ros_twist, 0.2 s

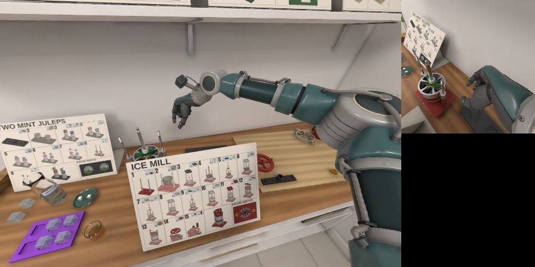R 586 118 279, -21 32 -93, 78 62 4, 16, tips 15 25 124, 15 69 125, 7 44 74, -10 40 66, -21 39 60. Base. Head 3 37. Camera 141 2 570, 79 4 -61, 5 -100 0

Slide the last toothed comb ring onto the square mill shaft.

twist: {linear: {x: 0.021, y: -0.045, z: -0.006}, angular: {x: -0.01, y: 0.01, z: -0.22}}
gripper: {position: 0.016}
thumb: {thumb_x: 0.000, thumb_y: 0.000, thumb_z: 0.000}
index: {index_x: 0.000, index_y: 0.000, index_z: 0.000}
middle: {middle_x: 0.000, middle_y: 0.000, middle_z: 0.000}
ring: {ring_x: 0.000, ring_y: 0.000, ring_z: 0.000}
little: {little_x: 0.000, little_y: 0.000, little_z: 0.000}
cmd_vel: {linear: {x: 0.000, y: 0.000}, angular: {z: 0.00}}
head: {pan: 0.00, tilt: 0.00}
